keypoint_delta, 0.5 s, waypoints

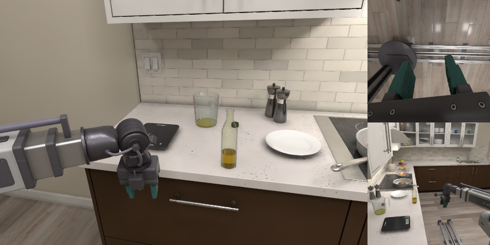R -126 451 569, 1 98 20, 100 0 -5, 50. Base. Camera 529, -2 41 91, 100 4 0

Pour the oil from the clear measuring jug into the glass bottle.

R435498595491490524490491542
